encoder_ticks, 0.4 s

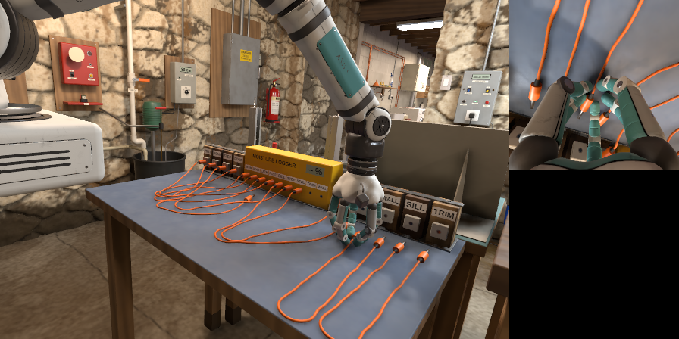R joints 26 56 80 0 43 -89, 625 -269 776, 1 0 -100, 45 89 0, 25, tips 0 -19 147, 20 -6 147, 12 17 147, -12 19 148, -20 -8 148. Torso joints 664. Base. Camera 4 -519 1074, 72 65 -24, 68 -74 6
2339,2688,2960,2049,2536,1037,25,0,-19,147,20,-6,147,12,17,147,-12,19,148,-20,-8,148,664,0,0,2048

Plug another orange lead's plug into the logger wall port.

2339,2691,2960,2051,2538,1036,0,0,-9,143,6,-1,141,4,5,142,-4,4,141,-4,-1,141,664,0,0,2048
